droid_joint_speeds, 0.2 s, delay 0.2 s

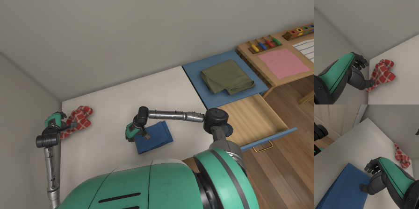R joints 58 31 -75 105 72 -68 -25, 375 21 882, -1 -16 -99, -2 99 -16, 47, tips 15 16 124, 21 78 125, 4 78 125, -12 78 121, -28 80 109. L joints 13 37 4 119 19 -72 25, 536 355 1023, 33 8 -94, -92 -19 -34, 47, tips 15 -16 125, 21 -77 125, 4 -78 125, -13 -78 122, -28 -80 109. Torso joints 311. Base. Camera 50 -70 1714, 51 -9 -86, -31 -95 -9

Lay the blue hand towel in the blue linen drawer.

[0.00, -0.03, -0.01, -0.03, -0.01, 0.00, 0.00, 0.51, 0.000, 0.000, 0.000, 0.000, 0.000, 0.000, 0.000, 0.000, 0.000, 0.000, 0.000, 0.000, 0.000, 0.000, 0.000, 0.00, 0.00, 0.01, -0.01, 0.01, 0.01, -0.01, 0.51, 0.000, 0.000, 0.000, 0.000, 0.000, 0.000, 0.000, 0.000, 0.000, 0.000, 0.000, 0.000, 0.000, 0.000, 0.000, 0.000, 0.000, 0.000, 0.00]
